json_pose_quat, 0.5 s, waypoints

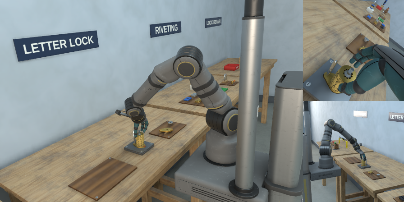R 459 7 87, 25 0 -97, 5 -100 2, 48, tips 12 9 105, 20 70 106, 5 70 105. Base. Camera -214 835 595, 55 -77 -32, -83 -56 -7
{"arm": {"position": [0.459, 0.007, 0.087], "rotation": [0.006, 0.992, 0.028, 0.125], "gripper": 0.048, "thumb": [0.012, 0.009, 0.105], "index": [0.020, 0.070, 0.106], "middle": [0.005, 0.070, 0.105]}, "base": [0.000, 0.000, 0.000]}

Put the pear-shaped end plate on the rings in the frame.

{"arm": {"position": [0.451, -0.029, 0.133], "rotation": [-0.001, 0.994, 0.110, 0.000], "gripper": 0.057, "thumb": [0.012, 0.004, 0.105], "index": [0.020, 0.075, 0.106], "middle": [0.005, 0.075, 0.105]}}
